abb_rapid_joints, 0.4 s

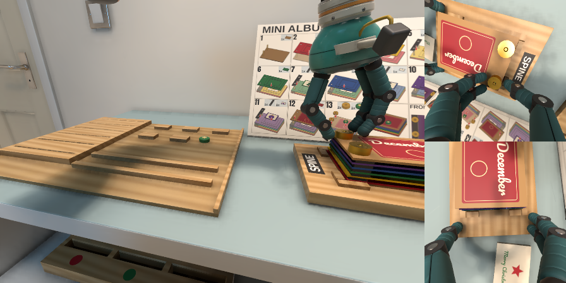R joints 90 58 -69 82 107 -75 25, 553 -149 896, -7 37 -93, 97 25 3, 114, tips 0 -66 146, 12 65 147, -12 65 147. L joints 100 42 -69 89 88 -80 6, 539 14 932, 11 -20 -97, -46 86 -23, 28, tips 0 23 146, 12 -22 147, -12 -22 146. Torso joints 441. Base. Head 30 21. Camera 184 47 1019, 81 47 -36, 50 -87 0
T_ROB_R: MoveAbsJ [90.4,58.3,-68.6,81.5,107.1,-75.2,24.6], vmax, fine, tool0;
T_ROB_R: g_MoveTo 114.2;
T_ROB_R: Set_thumb [0.0,-66.4,145.5];
T_ROB_R: Set_index [11.5,64.7,146.8];
T_ROB_R: Set_middle [-11.5,65.0,146.8];
T_ROB_L: MoveAbsJ [100.0,42.2,-68.9,88.7,87.6,-79.6,6.2], vmax, fine, tool0;
T_ROB_L: g_MoveTo 28.4;
T_ROB_L: Set_thumb [0.0,23.3,145.6];
T_ROB_L: Set_index [11.5,-22.3,146.6];
T_ROB_L: Set_middle [-11.5,-22.2,146.3];
Set_torso [441.1];
Set_base [0.0,0.0,0.0];
Set_head [30.0,20.9];

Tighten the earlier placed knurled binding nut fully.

T_ROB_R: MoveAbsJ [90.0,58.6,-68.7,82.2,106.4,-74.4,24.7], vmax, fine, tool0;
T_ROB_R: g_MoveTo 111.5;
T_ROB_R: Set_thumb [0.0,-64.1,145.7];
T_ROB_R: Set_index [11.5,65.5,146.8];
T_ROB_R: Set_middle [-11.5,64.6,147.0];
T_ROB_L: MoveAbsJ [100.7,41.7,-69.8,88.8,86.6,-80.1,15.0], vmax, fine, tool0;
T_ROB_L: g_MoveTo 28.6;
T_ROB_L: Set_thumb [0.0,23.6,144.8];
T_ROB_L: Set_index [11.5,-22.4,146.5];
T_ROB_L: Set_middle [-11.5,-21.7,146.9];
Set_base [0.0,0.1,0.0];
